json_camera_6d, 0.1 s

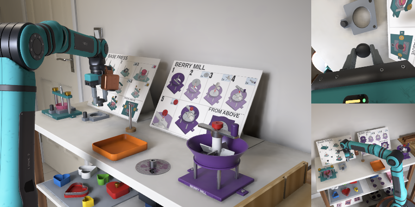R -242 -15 1416, 3 96 26, 77 -19 61, 37. Camera 444, -2 -97 -26
{"arm": {"position": [-0.242, -0.015, 1.416], "rotation": [-0.637, -0.184, 0.749, 0.771, -0.188, 0.609], "gripper": 0.037}}

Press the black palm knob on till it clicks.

{"arm": {"position": [-0.299, -0.063, 1.444], "rotation": [-0.638, -0.185, 0.748, 0.770, -0.185, 0.611], "gripper": 0.028}}
